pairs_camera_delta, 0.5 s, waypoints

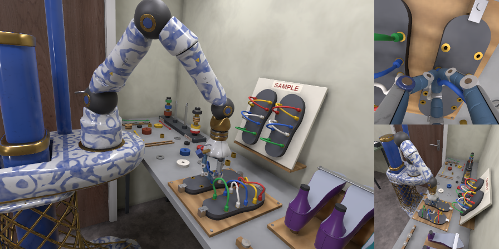R 93 187 740, -8 95 30, -24 -31 92, 1, tips 0 -5 147, 8 6 148, -9 5 148. Base. Camera 451, 9 -95 -29

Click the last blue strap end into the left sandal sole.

position x=-1 y=-1 z=+5 rotation rx=-0.1 ry=+0.0 rz=+0.4 grip=+16 thumb thumb_x=+0 thumb_y=-12 thumb_z=+0 index index_x=+7 index_y=+3 index_z=-2 middle middle_x=-6 middle_y=+4 middle_z=-1 | base forward=+0 left=+0 turn_left=+0.0
